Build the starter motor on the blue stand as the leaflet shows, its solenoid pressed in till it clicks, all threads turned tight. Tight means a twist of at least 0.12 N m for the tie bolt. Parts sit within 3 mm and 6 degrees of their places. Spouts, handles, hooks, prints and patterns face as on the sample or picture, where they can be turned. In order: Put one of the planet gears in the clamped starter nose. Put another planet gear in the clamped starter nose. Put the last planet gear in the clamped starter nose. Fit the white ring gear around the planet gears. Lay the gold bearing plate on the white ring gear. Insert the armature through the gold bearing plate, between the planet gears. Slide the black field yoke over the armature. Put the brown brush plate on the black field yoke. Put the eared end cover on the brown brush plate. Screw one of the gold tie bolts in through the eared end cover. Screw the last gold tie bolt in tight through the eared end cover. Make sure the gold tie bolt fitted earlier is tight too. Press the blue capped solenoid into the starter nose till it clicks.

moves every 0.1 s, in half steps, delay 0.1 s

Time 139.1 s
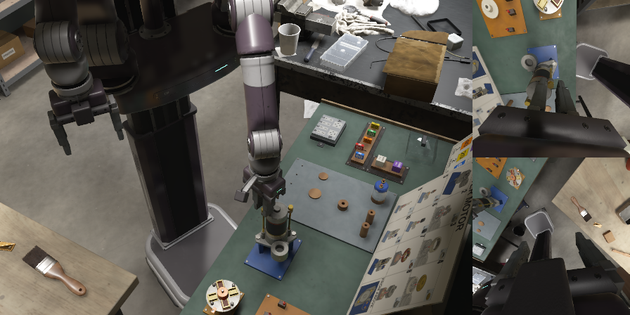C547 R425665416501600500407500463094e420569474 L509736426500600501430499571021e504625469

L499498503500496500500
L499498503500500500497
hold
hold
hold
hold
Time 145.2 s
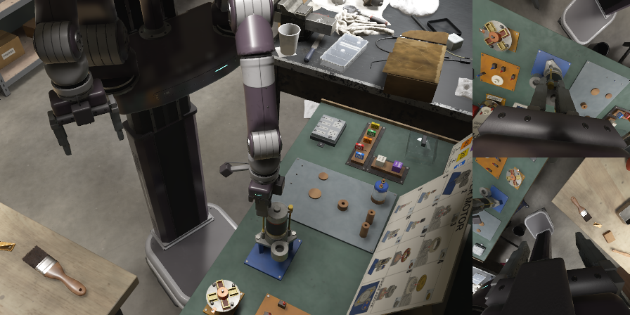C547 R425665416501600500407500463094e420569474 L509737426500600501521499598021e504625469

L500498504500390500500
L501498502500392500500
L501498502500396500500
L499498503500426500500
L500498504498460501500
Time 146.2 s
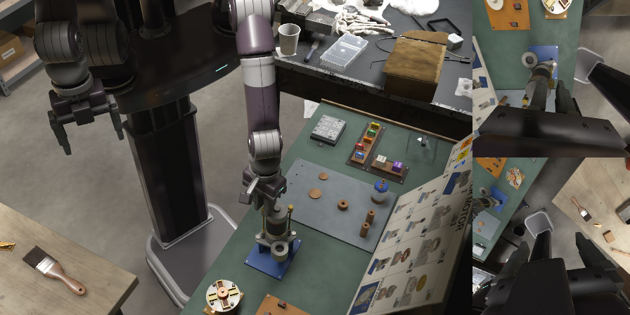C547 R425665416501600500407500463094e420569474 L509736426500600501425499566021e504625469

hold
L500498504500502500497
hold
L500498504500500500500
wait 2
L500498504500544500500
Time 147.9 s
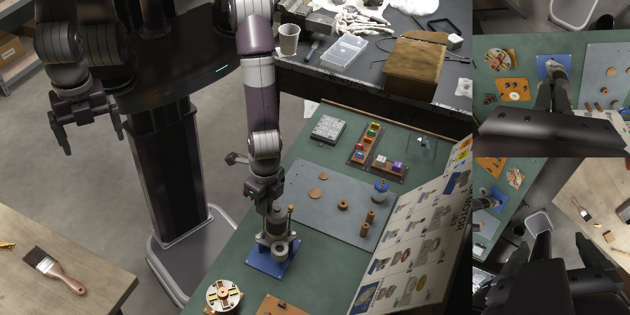C547 R425665416501600500407500464094e420569474 L509736425500600500574500567011e504624469

L499500507500610500500
L500500509502610499500
L500498509502610499500
L500500509502612499500
L502500508502610499500
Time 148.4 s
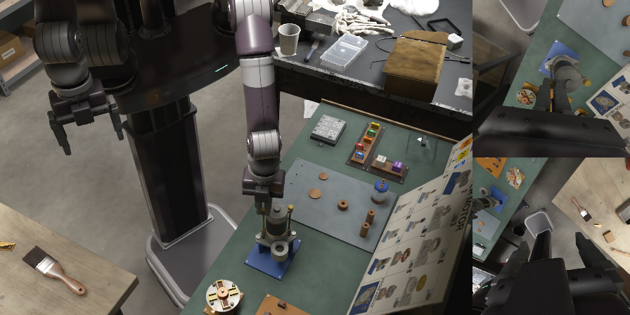C547 R424665416501600500407501463094e420569474 L509737425500600500597500474011e504624469

L502500508502610499500
L502500508502610499500
L502500508500610500500
L504500507500612500500
L504500507501610497500
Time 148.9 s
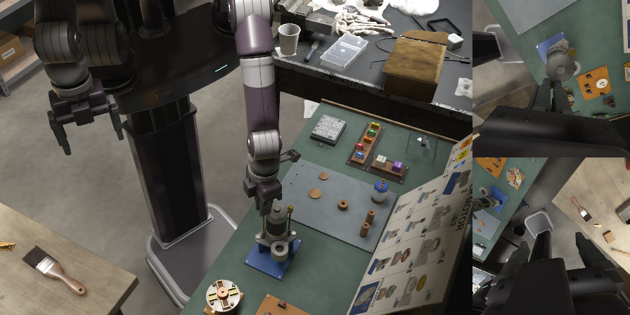C547 R424665416501600500407501463094e420569474 L509737425499600500531500405011e504624469

L504500507501610497500
L503500505499610498500
L503500505500610500500
L503500505502612499500
L503498505501606497500
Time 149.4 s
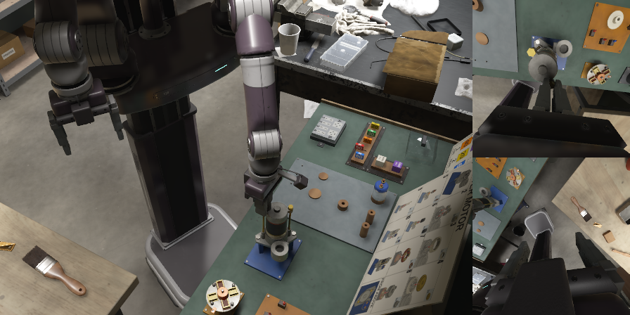C547 R425665416501600500407500463094e420569474 L509737426499600500438500421011e504625469

L502498504499574498500
L502498504500540500510
L502498504500516500500
hold
hold
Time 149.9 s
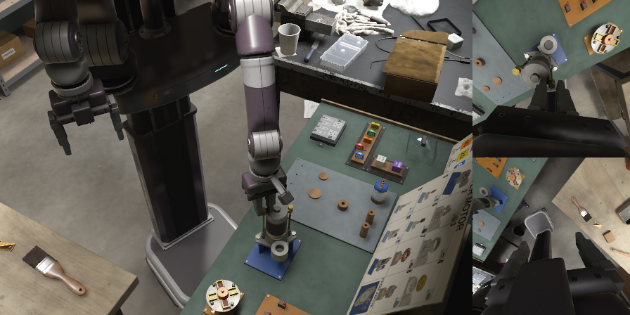C547 R425665416501600500407500463094e420569474 L509737426500600501405500467021e504625469

L499498503500492500500
L499498503500456500500
L501498502500416500500
L501498502498396501500
L502500504498392501500
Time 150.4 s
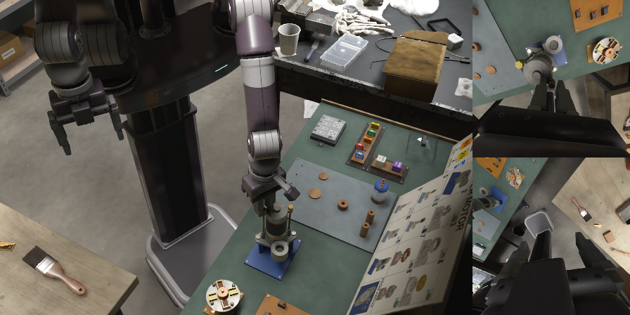C547 R425665416501600500407500463094e420569474 L509737426500600501420500441021e504625469

L500500504500388500500
L499498503500390500500
L499498503500390500500
L501498502500392500500
L501498502500390500500
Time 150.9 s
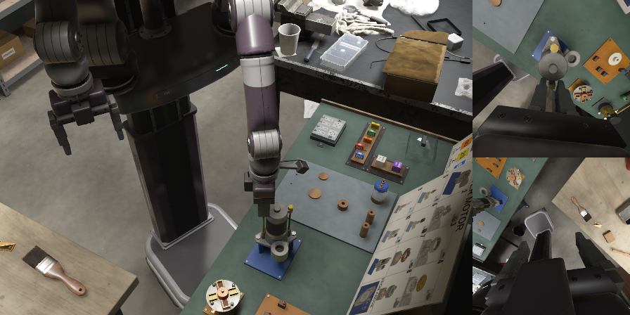C547 R425665416501600500407500463094e420569474 L509737426500600500505500400021e504624469

L501498502500390500500
L500498504500392500500
L500498504500390500500
L500498504498390501500
L501498502498390501500
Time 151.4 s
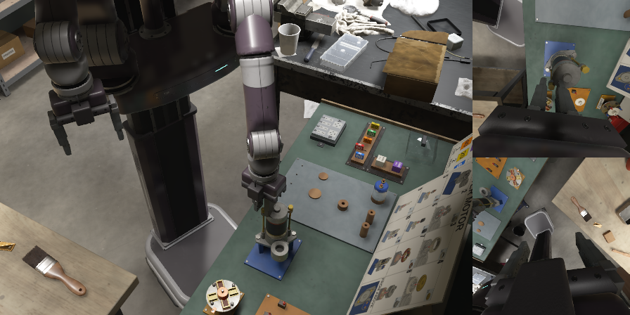C547 R425665416501600500407500463094e420569474 L509737426500600501587500450021e504625469

L501498502501390502500
L501498502501390502500
L500498504500390500500
L500498504500392500500
L500498504498392501500
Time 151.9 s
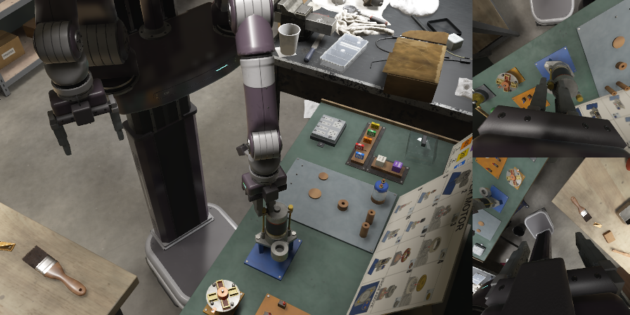C547 R425665416501600500407500463094e420569474 L509737426500600501589499546021e504625469

L501498502498390501500
L499498503500390500500
L499498503500390500500
L499500503500390500500
L502498504500392500500
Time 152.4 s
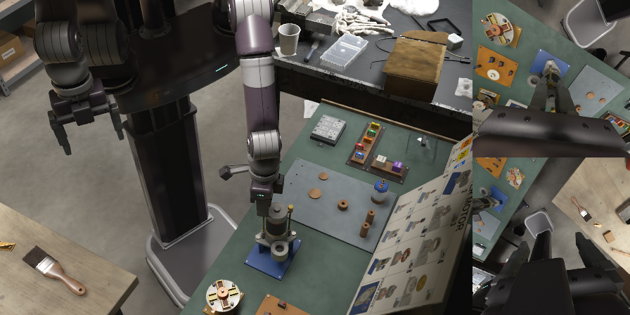C547 R425665416501600500407500463094e420569474 L509737426500600501510499599021e504625469

L502498504498392501500
L501498502498394501500
L499498503500426500500
L499498503500462500500
L500498504500486500500
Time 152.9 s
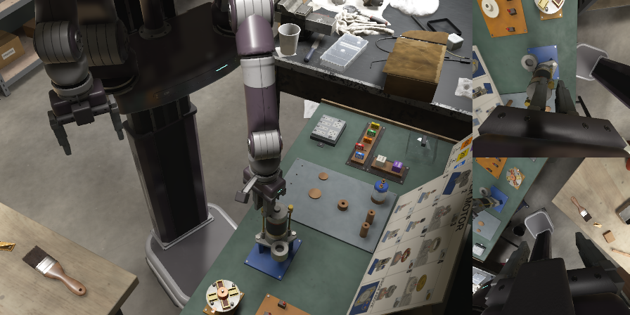C547 R425665416501600500407500463094e420569474 L509737426500600501429499570021e504625469

hold
hold
L501498502500500500489
hold
hold
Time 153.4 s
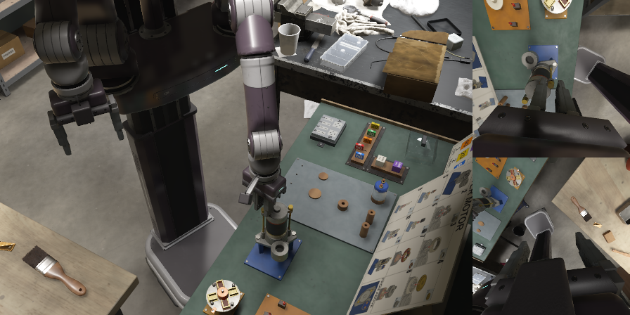C547 R425665416501600500407500463094e420569474 L509737426500600501424499566012e504625469

hold
hold
L499498503500502500497
L499498503500502500507
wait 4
L499500503498544501500
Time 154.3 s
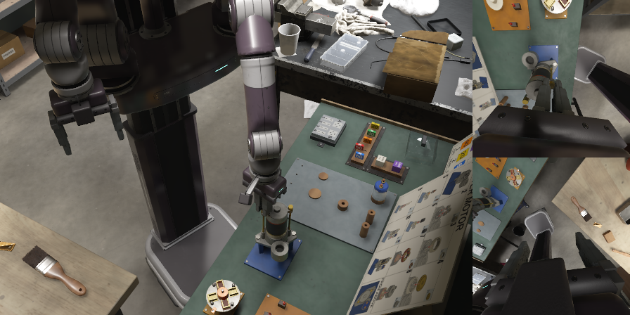C547 R425665416501600500407500463094e420569474 L509737426500600501425499566011e504625469

L499500503498588501500
L500500504500606500500
L498500505500608500500
L498500505500608500500
L498500505502610499500
